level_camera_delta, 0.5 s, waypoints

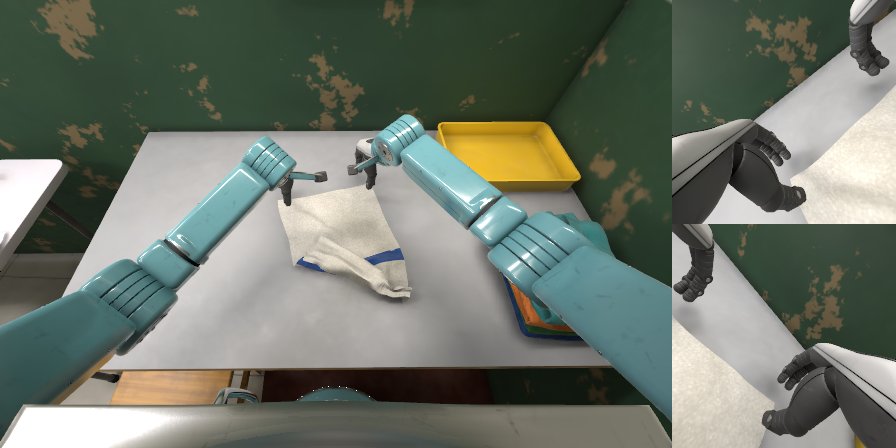R 74 541 506, 0 100 1, -23 -1 97, 42, tips 15 18 124, 21 76 125, 4 75 125. L -119 542 457, 0 100 0, 24 0 -97, 42, tips 15 -18 125, 21 -75 126, 4 -76 125. Base. Head 0 56. Camera 593, 0 83 56, 100 0 0

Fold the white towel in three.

R499538496499499500499t500500500i500500500m500500500 L500535500500500500499t500500500i500500500m500500500 B500500500 E500500
